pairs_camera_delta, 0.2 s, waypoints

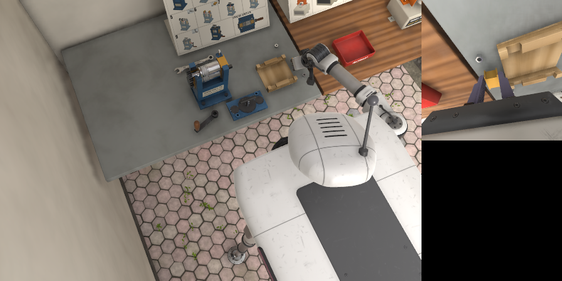R 361 -309 1748, -10 -2 99, -96 27 -9, 29. Base. Camera 1587, -1 -34 -94

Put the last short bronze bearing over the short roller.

position x=-72 y=-1 z=-72 grip=-29 | base forward=+0 left=+0 turn_left=+0.0
